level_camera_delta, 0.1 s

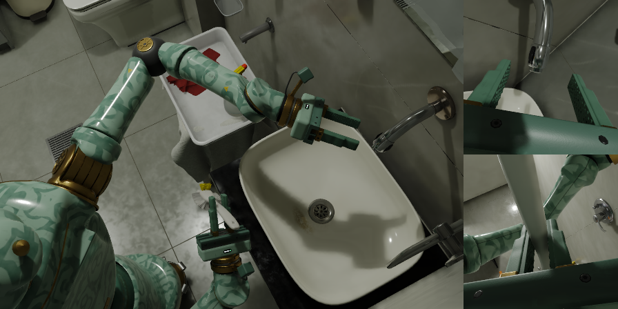R -103 923 311, -7 -58 81, 92 27 27, 16. L 182 841 423, 93 16 -32, -22 -47 -85, 70. Camera 1206, -7 91 41, 100 8 0

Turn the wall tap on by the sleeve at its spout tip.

R500500500500500500484 L500499500
